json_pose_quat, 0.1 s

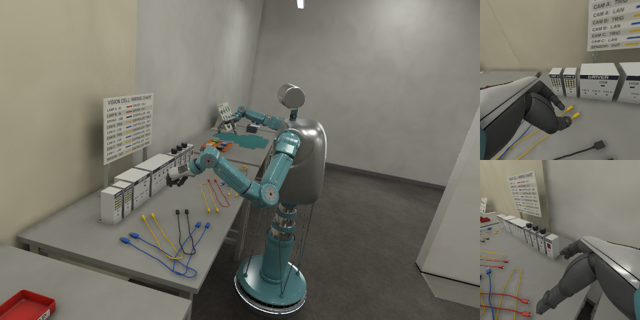R 517 -401 233, -23 63 -74, 94 35 0, 96, tips 15 -12 123, 21 106 124, 4 106 125. L 491 531 186, 29 -41 -86, -81 -58 1, 8, tips 15 -29 124, 15 -62 125, 6 -43 73. Base. Camera 50 1563 694, 16 -94 -31, -97 -22 14
{"right": {"position": [0.517, -0.401, 0.233], "rotation": [0.293, -0.534, -0.766, -0.204], "gripper": 0.096, "thumb": [0.015, -0.012, 0.123], "index": [0.021, 0.106, 0.124], "middle": [0.004, 0.106, 0.125]}, "left": {"position": [0.491, 0.531, 0.186], "rotation": [0.123, 0.859, -0.441, 0.230], "gripper": 0.008, "thumb": [0.015, -0.029, 0.124], "index": [0.015, -0.062, 0.125], "middle": [0.006, -0.043, 0.073]}, "base": [0.000, 0.000, 0.000]}

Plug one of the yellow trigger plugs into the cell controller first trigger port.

{"right": {"position": [0.516, -0.402, 0.232]}, "left": {"position": [0.514, 0.544, 0.142], "rotation": [0.124, 0.869, -0.395, 0.270], "gripper": 0.012, "thumb": [0.015, -0.028, 0.125], "index": [0.015, -0.066, 0.126], "middle": [0.006, -0.043, 0.074]}}
